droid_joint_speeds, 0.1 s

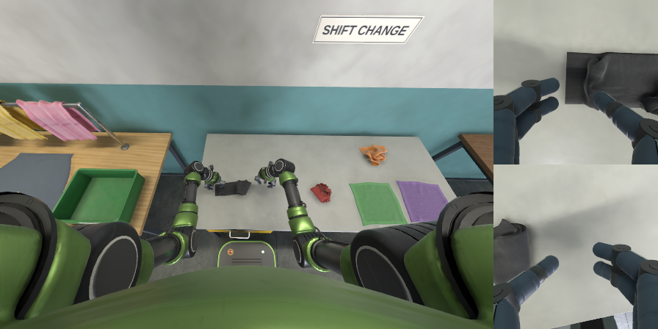R joints -7 1 87 39 -75 105, 485 -106 903, 0 0 -100, -25 -97 0, 37, tips 0 -27 145, 12 27 146, -12 27 146. L joints 5 5 76 40 -83 83, 484 188 858, 0 0 -100, 8 -100 0, 36, tips 0 28 145, 12 -26 146, -12 -26 146. Torso joints 807. Base. Head 0 60. Camera 100 0 1796, 50 0 -87, 0 -100 0

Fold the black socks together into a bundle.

[0.00, 0.00, 0.00, 0.00, 0.00, 0.00, 0.71, 0.000, 0.000, 0.000, 0.000, 0.000, 0.000, 0.000, 0.000, 0.000, 0.00, 0.00, 0.00, 0.00, 0.00, 0.00, 0.71, 0.000, 0.000, 0.000, 0.000, 0.000, 0.000, 0.000, 0.000, 0.000, 0.000, 0.000, 0.000, 0.00, 0.00, 0.00]
